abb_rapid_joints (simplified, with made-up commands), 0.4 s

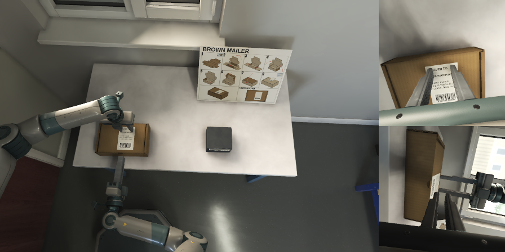R joints 9 18 -75 113 -66 -77 -10, 488 -13 909, 99 2 -14, 14 0 99, 14. L joints 70 10 -88 76 71 -84 68, 640 -9 890, 0 0 -100, 3 -100 0, 40. Torso joints 827. Base. Camera 289 -321 1969, 33 1 -94, 4 -100 0
T_ROB_R: MoveAbsJ [9.3,18.5,-74.8,113.4,-66.3,-77.2,-9.8], v10, fine, tool0;
T_ROB_R: g_MoveTo 14.0;
T_ROB_L: MoveAbsJ [70.1,10.3,-88.0,75.9,70.9,-83.6,67.9], v10, fine, tool0;
T_ROB_L: g_MoveTo 40.0;
Set_torso [827.3];
Set_base [0.0,0.0,0.0];

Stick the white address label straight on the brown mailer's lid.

T_ROB_R: MoveAbsJ [6.1,19.0,-76.9,116.4,-69.9,-79.5,-10.8], v150, fine, tool0;
T_ROB_L: MoveAbsJ [68.4,12.1,-88.6,83.4,69.1,-84.3,73.6], v150, fine, tool0;
Set_base [0.1,0.0,0.0];
